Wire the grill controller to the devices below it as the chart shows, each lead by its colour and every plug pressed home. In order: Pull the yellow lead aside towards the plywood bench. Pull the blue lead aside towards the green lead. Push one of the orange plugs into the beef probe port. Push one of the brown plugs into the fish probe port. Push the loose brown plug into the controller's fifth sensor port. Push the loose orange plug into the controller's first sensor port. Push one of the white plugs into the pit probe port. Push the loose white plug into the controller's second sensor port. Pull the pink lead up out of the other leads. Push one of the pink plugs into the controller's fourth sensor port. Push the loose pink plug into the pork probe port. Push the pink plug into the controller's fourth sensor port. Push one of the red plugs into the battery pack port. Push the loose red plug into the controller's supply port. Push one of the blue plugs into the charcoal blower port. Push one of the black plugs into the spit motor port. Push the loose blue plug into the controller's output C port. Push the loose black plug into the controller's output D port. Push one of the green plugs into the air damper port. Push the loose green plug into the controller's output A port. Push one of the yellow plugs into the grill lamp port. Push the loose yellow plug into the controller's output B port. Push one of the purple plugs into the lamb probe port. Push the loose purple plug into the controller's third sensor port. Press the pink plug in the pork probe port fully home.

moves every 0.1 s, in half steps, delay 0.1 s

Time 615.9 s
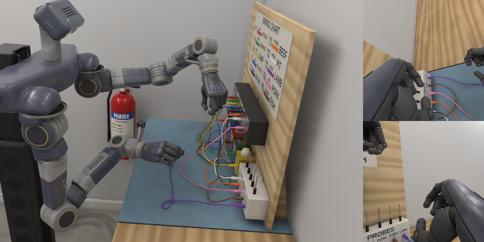C524 R510648507593536499526432432011t518528606i518565608m506543574r490540566l479539560e412686469 L530614527499600503465496594010t517471607i518435608m506457574r490460566l479461559e484603599

B500561501
B500562501
R496498500 B501562501
B501560501
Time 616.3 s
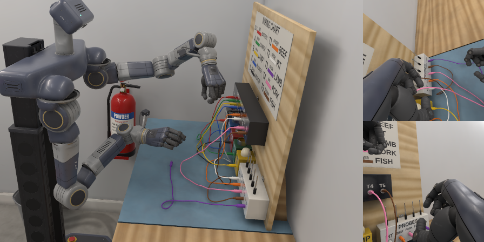C524 R511648534593536499526432432011t518528606i518565608m506543574r490540566l479539560e413686496 L532614554499600503465497594010t517471607i518435608m506457574r490460566l479461559e485603625

B500556501
B500550501
B500541500
B500531500
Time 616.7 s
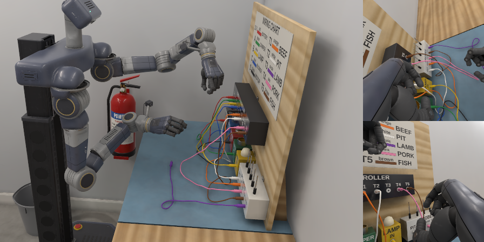C524 R513648559593536499526431432011t518528606i518565608m506543574r490540566l479539560e414686521 L533614579499600503465497594010t517471607i518435608m506457574r490460566l479461559e486603650

B500520500
B500510500
hold
hold
